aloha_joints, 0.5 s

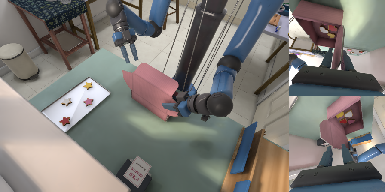R joints 17 6 127 51 -109 -48, 484 -171 242, 39 65 -66, -85 52 0, 32. L joints 1 24 88 49 -110 -79, 554 64 167, -8 -71 -70, 99 -11 0, 30. Torso joints 690. Base. Camera 915 133 722, -50 -26 -83, -52 85 5
[0.015, 0.424, 1.530, 0.861, -1.921, -1.372, 0.31, 0.304, 0.108, 2.222, 0.885, -1.899, -0.835, 0.34, 0.690, 0.000, 0.000, 0.000]

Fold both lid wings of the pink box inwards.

[0.017, 0.422, 1.535, 0.863, -1.924, -1.371, 0.31, 0.395, 0.200, 1.955, 0.940, -1.902, -1.073, 0.34, 0.690, 0.000, 0.000, 0.000]
